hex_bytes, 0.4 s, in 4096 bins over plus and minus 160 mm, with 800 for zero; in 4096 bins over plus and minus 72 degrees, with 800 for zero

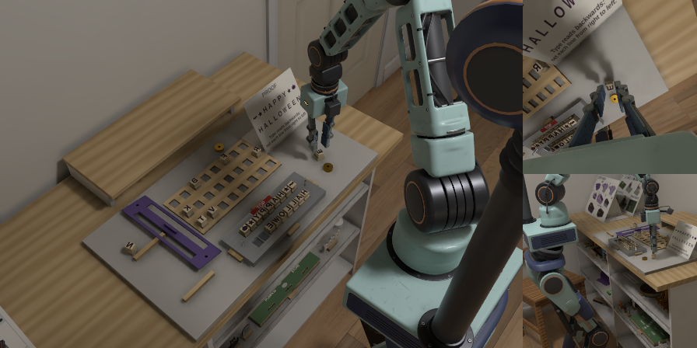R 128 1020 992, 0 100 0, 88 0 47, 24. Base. Camera 1095, -1 76 66, 100 2 0

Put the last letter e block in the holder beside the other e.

7F77FC835800800800D37800800800
